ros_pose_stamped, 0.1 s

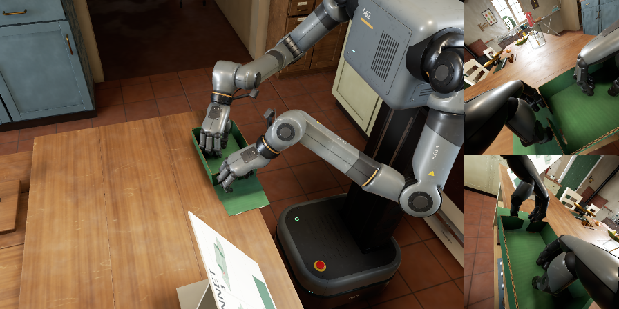R 517 -49 18, -7 7 -100, 67 74 1, 22, tips 17 27 123, 25 67 125, 6 66 124, -14 67 121. L 508 90 36, 2 -18 -98, -100 -9 -1, 42, tips 17 -17 123, 26 -75 125, 6 -76 124, -15 -77 121. Base. Camera 733 749 799, -22 -68 -70, -96 27 3
right_pose: {position: {x: 0.5168, y: -0.0493, z: 0.0181}, orientation: {x: -0.357, y: -0.933, z: -0.023, w: 0.044}}
right_gripper: {position: 0.0222}
right_thumb: {thumb_x: 0.0168, thumb_y: 0.0275, thumb_z: 0.1235}
right_index: {index_x: 0.0253, index_y: 0.0666, index_z: 0.1248}
right_middle: {middle_x: 0.0056, middle_y: 0.0659, middle_z: 0.1240}
right_ring: {ring_x: -0.0143, ring_y: 0.0666, ring_z: 0.1211}
left_pose: {position: {x: 0.5080, y: 0.0895, z: 0.0360}, orientation: {x: 0.735, y: -0.672, z: 0.070, w: 0.059}}
left_gripper: {position: 0.0423}
left_thumb: {thumb_x: 0.0169, thumb_y: -0.0172, thumb_z: 0.1234}
left_index: {index_x: 0.0261, index_y: -0.0755, index_z: 0.1254}
left_middle: {middle_x: 0.0056, middle_y: -0.0765, middle_z: 0.1243}
left_ring: {ring_x: -0.0153, ring_y: -0.0769, ring_z: 0.1211}
base: {forward: 0.0000, left: 0.0000, turn_left: 0.000}

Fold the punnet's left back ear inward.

right_pose: {position: {x: 0.5175, y: -0.0538, z: -0.0010}, orientation: {x: -0.360, y: -0.931, z: -0.011, w: 0.059}}
right_gripper: {position: 0.0329}
right_thumb: {thumb_x: 0.0160, thumb_y: 0.0269, thumb_z: 0.1236}
right_index: {index_x: 0.0254, index_y: 0.0665, index_z: 0.1248}
right_middle: {middle_x: 0.0056, middle_y: 0.0866, middle_z: 0.1300}
right_ring: {ring_x: -0.0144, ring_y: 0.0668, ring_z: 0.1211}
left_pose: {position: {x: 0.5128, y: 0.0734, z: 0.0333}, orientation: {x: 0.753, y: -0.652, z: 0.064, w: 0.063}}
left_gripper: {position: 0.0441}
left_thumb: {thumb_x: 0.0170, thumb_y: -0.0168, thumb_z: 0.1235}
left_index: {index_x: 0.0261, index_y: -0.0766, index_z: 0.1244}
left_middle: {middle_x: 0.0056, middle_y: -0.0772, middle_z: 0.1244}
left_ring: {ring_x: -0.0156, ring_y: -0.0776, ring_z: 0.1210}
base: {forward: -0.0001, left: 0.0000, turn_left: 0.000}
